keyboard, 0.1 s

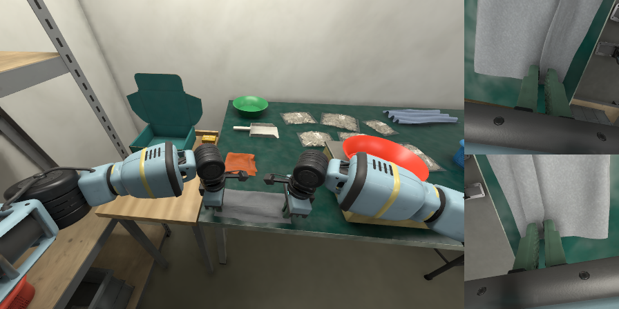R 174 501 277, -6 100 1, 8 0 100, 9. L -42 501 301, 8 100 1, -8 1 -100, 10. Base. Head 5 42. Camera 517, 0 67 74, 100 0 0

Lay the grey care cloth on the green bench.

R> s1 z4 L> z3
